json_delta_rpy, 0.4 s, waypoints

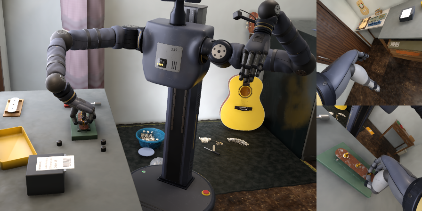R 504 -173 38, 1 1 -100, -75 66 0, 2, tips 18 34 107, 18 56 108, 7 45 62, -10 42 56, -22 42 51. L 374 410 346, 0 0 -100, -100 0 0, 96, tips 15 12 123, 21 -106 124, 4 -106 125, -13 -107 122, -28 -104 102. Camera 1607 669 740, -83 -39 -40, -45 89 6

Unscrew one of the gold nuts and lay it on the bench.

{"right": {"position": {"x": -1.3, "y": -1.5, "z": -2.2}, "rotation": {"roll": -0.3, "pitch": 0.1, "yaw": 51.2}, "grip": 0.00, "thumb": {"thumb_x": 0.2, "thumb_y": 6.1, "thumb_z": -3.0}, "index": {"index_x": 1.2, "index_y": -6.4, "index_z": -3.3}, "middle": {"middle_x": 0.0, "middle_y": 0.0, "middle_z": -0.1}, "ring": {"ring_x": -0.5, "ring_y": -0.5, "ring_z": 0.7}, "little": {"little_x": 0.4, "little_y": 0.0, "little_z": -0.1}}, "left": {"position": {"x": 0.5, "y": -0.2, "z": -0.3}, "rotation": {"roll": 0.0, "pitch": 0.0, "yaw": 0.1}}}
